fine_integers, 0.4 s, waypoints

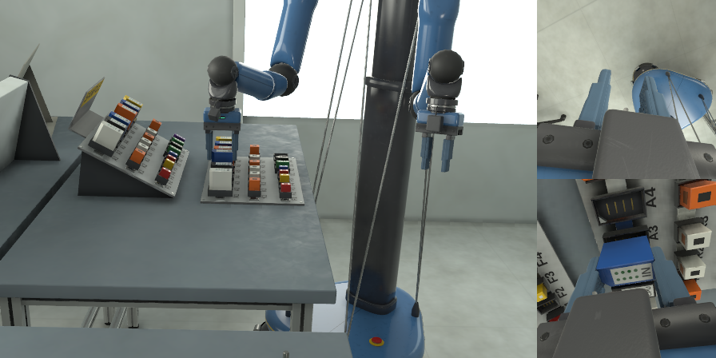R 513 -144 79, -1 0 -100, -65 76 0, 55. L 362 385 142, 17 10 -98, 12 -99 -8, 36. Base. Camera 1663 950 588, -73 -59 -34, -64 77 4
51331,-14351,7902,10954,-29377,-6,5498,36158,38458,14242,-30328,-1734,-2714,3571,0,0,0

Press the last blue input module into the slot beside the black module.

51233,-14310,7478,10986,-29430,0,4543,36019,38359,14290,-30277,-1531,-2825,3571,1,8,6
